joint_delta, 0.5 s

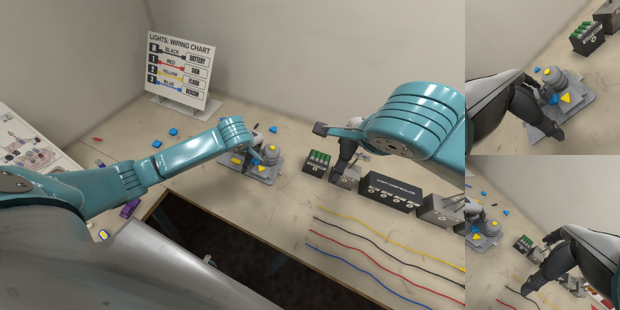R joints 78 22 -73 115 -138 102 -100, 463 -47 263, 0 0 -100, 100 0 0, 96, tips 15 -12 123, 21 106 124, 4 106 125. L joints 30 28 -39 106 14 -80 43, 501 173 86, 0 0 -100, -100 0 0, 72, tips 15 12 123, 15 -106 124, 6 -43 75. Torso joints 380. Base. Head 29 52. Camera 111 36 610, 55 30 -78, 48 -88 0

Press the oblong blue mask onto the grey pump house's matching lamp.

L490498496486490521502500t500500500i500500500m500500500 B500500500
